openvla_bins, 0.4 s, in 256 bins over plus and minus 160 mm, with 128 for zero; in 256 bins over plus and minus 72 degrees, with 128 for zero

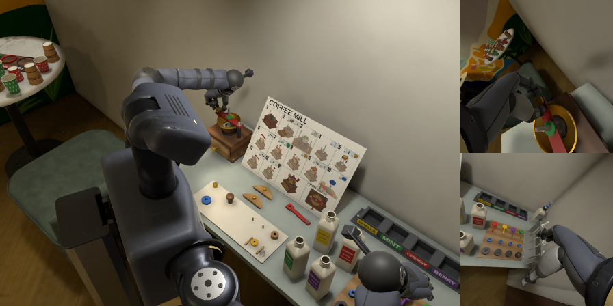R 347 303 830, 1 72 70, 91 -29 28, 96, tips 15 -12 123, 21 106 124, 4 106 125, -13 107 122, -28 104 102. L -44 -183 1586, 2 71 70, 69 50 -53, 28, tips 15 -26 124, 24 -68 126, 6 -69 125, -10 -40 66, -21 -39 60. Base. Camera 1939, -1 -72 -70

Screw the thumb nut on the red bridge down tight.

128 128 128 128 128 128 255 128 128 128 128 128 128 128 128 128 128 128 128 128 128 128 128 129 128 127 107 107 74 128 128 128 128 128 128 128 128 128 128 128 128 128 128 128 128 128 128
